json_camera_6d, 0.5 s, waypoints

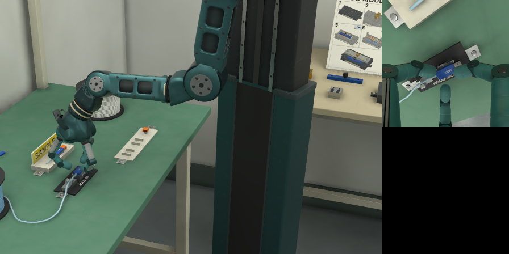R -291 106 1545, -2 89 45, 98 -7 18, 31, tips 0 -25 138, 21 12 136, -20 12 136. Base. Camera 1618, 2 -89 -45
{"arm": {"position": [-0.291, 0.106, 1.545], "rotation": [-0.199, -0.443, 0.874, 0.980, -0.074, 0.185], "gripper": 0.031, "thumb": [0.000, -0.025, 0.138], "index": [0.021, 0.012, 0.136], "middle": [-0.020, 0.012, 0.136]}, "base": [0.000, 0.000, 0.000]}

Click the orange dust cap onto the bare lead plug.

{"arm": {"position": [-0.289, 0.100, 1.541], "rotation": [-0.199, -0.443, 0.874, 0.980, -0.075, 0.185], "gripper": 0.033, "thumb": [0.000, -0.025, 0.137], "index": [0.022, 0.012, 0.136], "middle": [-0.022, 0.012, 0.136]}, "base": [0.000, 0.000, 0.000]}
